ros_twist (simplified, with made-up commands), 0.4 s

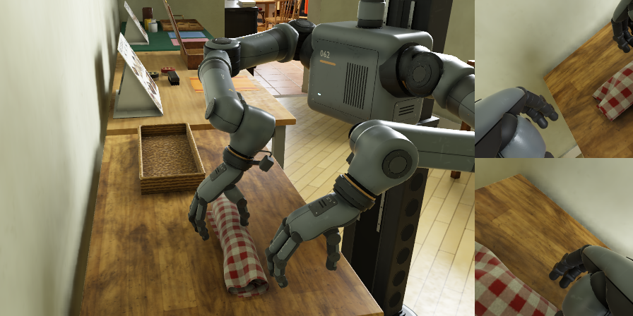R 565 121 61, -19 7 -98, 91 -37 -20, 69, tips 17 4 123, 27 89 125, 6 89 125, -16 89 121. L 570 376 122, 1 0 -100, -92 39 -1, 74, tips 17 -1 124, 28 -92 125, 6 -92 125, -17 -92 121. Base. Camera 1006 828 578, -51 -76 -40, -83 55 1

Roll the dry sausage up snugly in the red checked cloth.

right_twist: {linear: {x: -0.042, y: 0.017, z: 0.004}, angular: {x: -0.53, y: -1.30, z: 0.01}}
right_gripper: {position: 0.069}
right_thumb: {thumb_x: 0.000, thumb_y: 0.000, thumb_z: 0.000}
right_index: {index_x: 0.000, index_y: 0.000, index_z: 0.000}
right_middle: {middle_x: 0.000, middle_y: 0.000, middle_z: 0.000}
right_ring: {ring_x: 0.000, ring_y: 0.000, ring_z: 0.000}
left_twist: {linear: {x: 0.000, y: 0.000, z: 0.000}, angular: {x: 0.00, y: 0.00, z: 0.00}}
left_gripper: {position: 0.074}
left_thumb: {thumb_x: 0.000, thumb_y: 0.000, thumb_z: 0.000}
left_index: {index_x: 0.000, index_y: 0.000, index_z: 0.000}
left_middle: {middle_x: 0.000, middle_y: 0.000, middle_z: 0.000}
left_ring: {ring_x: 0.000, ring_y: 0.000, ring_z: 0.000}
cmd_vel: {linear: {x: 0.000, y: 0.000}, angular: {z: 0.000}}
